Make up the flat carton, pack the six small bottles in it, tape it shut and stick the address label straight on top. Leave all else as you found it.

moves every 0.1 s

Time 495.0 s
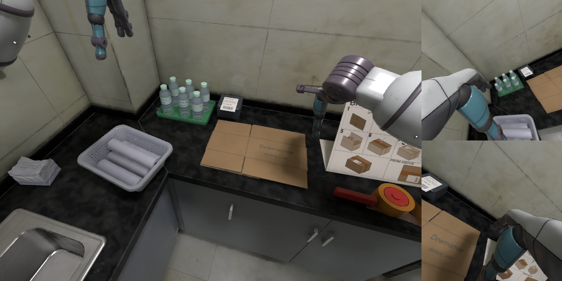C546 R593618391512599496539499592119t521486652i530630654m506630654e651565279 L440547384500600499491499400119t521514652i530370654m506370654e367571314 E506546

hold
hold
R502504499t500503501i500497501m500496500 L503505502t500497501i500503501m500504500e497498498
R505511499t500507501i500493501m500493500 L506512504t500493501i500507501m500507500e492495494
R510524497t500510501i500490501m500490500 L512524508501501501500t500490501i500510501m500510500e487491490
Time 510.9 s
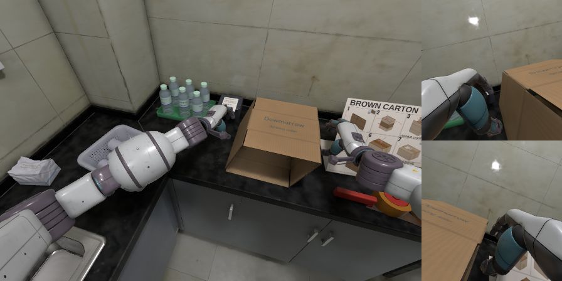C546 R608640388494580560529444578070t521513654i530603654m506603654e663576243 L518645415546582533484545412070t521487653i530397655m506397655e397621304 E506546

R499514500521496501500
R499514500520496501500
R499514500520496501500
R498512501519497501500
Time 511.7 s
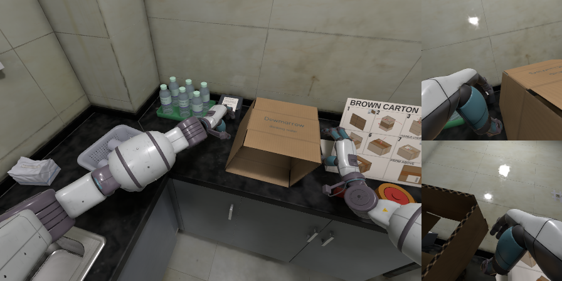C546 R607646389487552584525419553070t521513654i530603654m506603654e656595237 L517645415546582533484545412070t521487653i530397655m506397655e397621304 E506546

hold
hold
R487501501500502500500e496504505 L510501498500501500500
R476501501500503500500e493510508 L519500497500503500500
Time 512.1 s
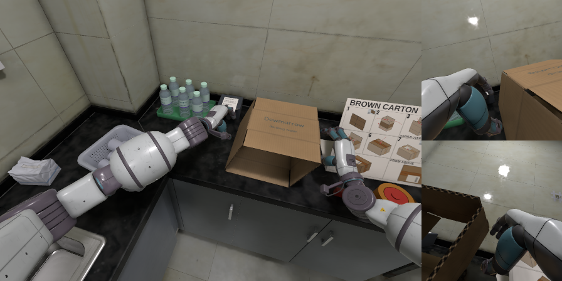C546 R604646390488552585526419553070t521513654i530603654m506603654e656596238 L520646415547582533484545412070t521487653i530397655m506397655e397621304 E506546

R473500502e492512509 L522500496
R481501503500501500500e494510506 L516501497
R487499504 L513500496
R490499503i500500501 L510499496
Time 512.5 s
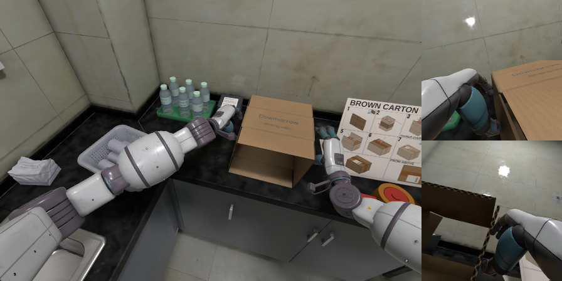C546 R597646391489551585527419552071t521513654i529605654m506603654e653600240 L526646414547582532482545412071t518488653i530397655m506397655e402622306 E506546

R494501501500500500500i500499501 L507501497t504500500
Ri501497501 Lt505500500
Lt506500500
Rt501502500i502499500m500499500
Rt501506500i502497500m500498500 Lt507500501i501501500
R498496501498499500500t501509500i501495500m500497500 L504496499498500499500t508500501i502501500
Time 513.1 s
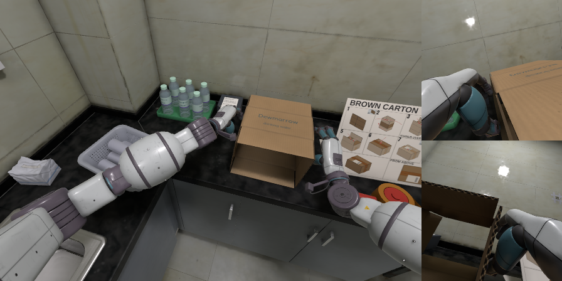C546 R596646391490551585528419552070t520514653i528606655m506603654e653601241 L526646414547582532482545412071t518487653i529396655m506397655e402622306 E506546

R499486501496499501500 L505487499495501500500t509500501
R500476502491499502500t502503500m500499500 L506478500491500502500
R501470502486499504500t503500500i502496500m500501500 L507471501486500504500t508499500e502465531
R502469500483499506500t503498500 L508471499482500505500e506461535
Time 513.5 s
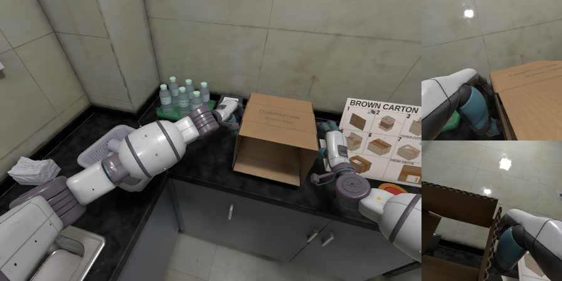C546 R597639391488560579530426560064t517518653i528604655m506601654e656593241 L527639414544587523481534408071t521488653i530397655m506397655e402615313 E506546

R503472498481499506500t504498500i502498500 L509471498481501506500e510461534
R504476497480499506500t504498500m500501500 L511477494480500506500e516468530
R506476496480498506500t504498500 L512477492480499506500
R507478494481497506500i501500500m500501500 L512480490480499506500
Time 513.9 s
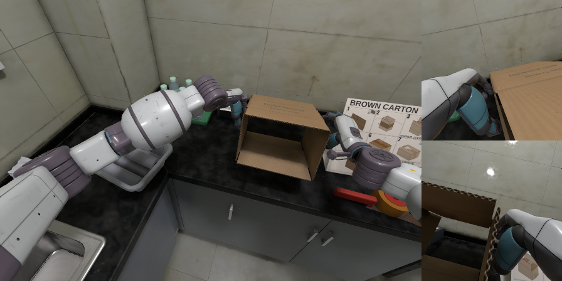C546 R600630389482577561535447577066t517516653i529602655m506602654e663577242 L529630412537593500480508402071t522488653i530397655m506397655e407602325 E506546

R507480493481497506500 L513482488480499505500t506498500
R507483493481497506500t504498501 L513485487480498505500
R508485493480497506500 L514487486480498506500
R509488492480497506500 L514490485480499506500
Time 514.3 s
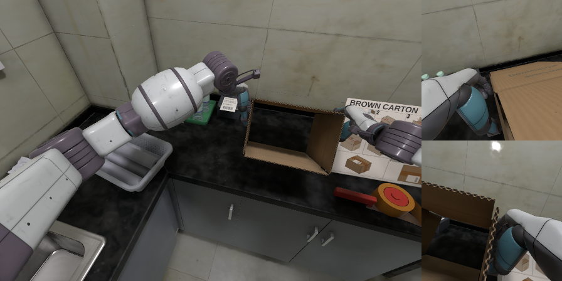C546 R603625386475587542535468588066t517516653i528602655m506603654e666565242 L532625407532593480483484403071t521487653i530396655m506397655e416594332 E506546

R509490491481498506500 L514493485480499505500
R509494491481498506500e501484507 L513496485480498505500
R508496492481498506500e500487510 L513498485480498505500
R508498493481497506500t505498500 L513500486480498505500i501502500
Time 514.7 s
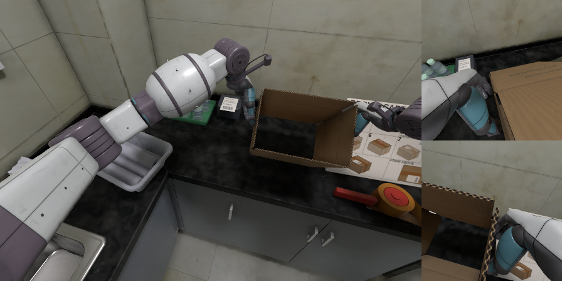C546 R608622381467593514534498594067t517515653i528602655m506603654e666558244 L537622400525585454488455411071t522487653i530396655m506397655e427590337 E506546

R507502494480497506500 L512504486480498505500e530490508
R506504495480498505500 L511506487480498505500
R505506496481498505500 L511508489480499505500e529489506
R504510497481498505500 L510513489480499504500i501503500e527489506
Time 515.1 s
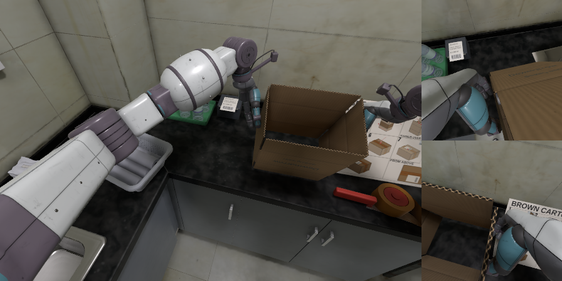C546 R612624377461591488531526592067t517515653i528602655m506603654e665557251 L540624394521571433493432427071t522487653i530396655m506397655e438586339 E506546

R503513499480498505500 L509514491480498504500e526486507
R502514501481498504500 L507514493481498504500e526484506
R500517502481498504500 L506518495481498504500t505499501e530488503
R499518503485498503500 L505519497485498503500
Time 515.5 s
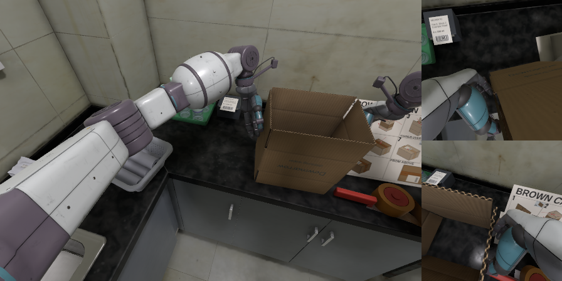C546 R614629376456582464526551582067t517515653i528602655m506603654e660560262 L541629391520552417499415447071t522487653i530396654m506397655e448581341 E506546

R498517503491499502500 L504518498491499502500
R497516501496499501500 L504516497496500501500
R496512500 L503512497
R496508500 L503508497t505500500
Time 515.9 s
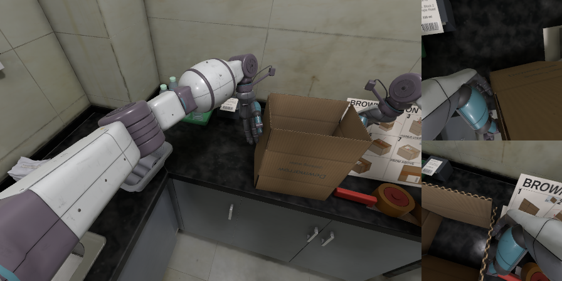C546 R614635376455578456524558578067t517515653i528602655m506603654e658563267 L541635390519545413501411455070t521487654i529397654m506397655e454582340 E506546

hold
hold
hold
Lt506498500i502501500
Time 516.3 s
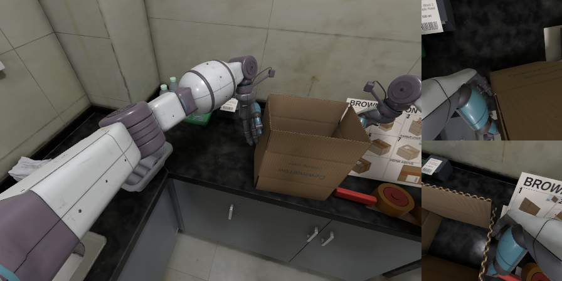C546 R614636376455578456524558578068t517514653i528601655m506603654e658563268 L541636391519545413501411454071t521489653i529398654m506397655e454582341 E506546

R497502500 L503501499t506497500i502500500
R500502500 L500501499
R504502499 L496500500t505496500
R510499497501500500500 L491499501501500499500t505496500i501499501
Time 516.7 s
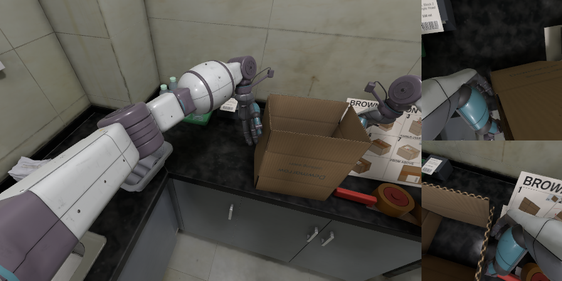C546 R615636376455578456524558578069t520513653i530602655m506603654e658563267 L540636390519545413501411454070t525487653i531399654m506397655e453583340 E506546

R515494494503500499500 L486495501503500499500t503496500
R516483490507498498500t501500500i500501500m500501500 L485488499508502498500t498499500i499499500
R513473486511495497500 L487481496512503497500t496501500
R509471486512495497500 L491481494512503497500t495502500
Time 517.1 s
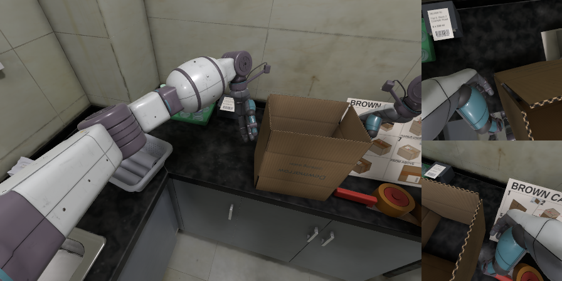C546 R620630372458582461522550583069t521513653i530603655m506603654e661560259 L536633390518553417498416446068t524485653i531397655m506397655e442583340 E506546

R504484491 L495489496507502498500
R501497498502499500500 L499498499
hold
hold
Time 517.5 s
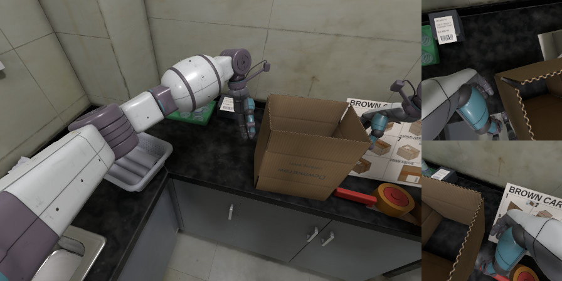C546 R621627371461585465521545587070t521513653i530603655m506603654e663559254 L534630389518558421495420440070t521487653i530397655m506397655e437584340 E506546

hold
hold
hold
hold
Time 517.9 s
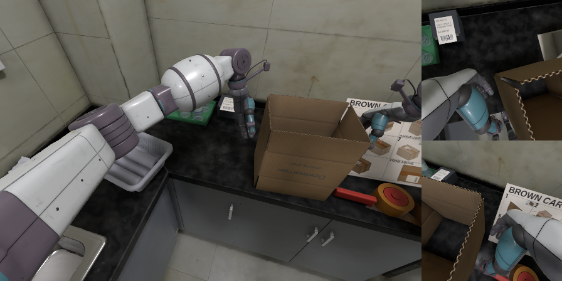C546 R621626371461585466521545587070t521513653i530603655m506603654e664559255 L534630390518558420495420440070t521487653i530397655m506397655e438584341 E506546

hold
R502490496504498499500 L499494499505501499500
R504477490509496498500 L496485496510503498500
R506466485514495496500 L493477492515504496500
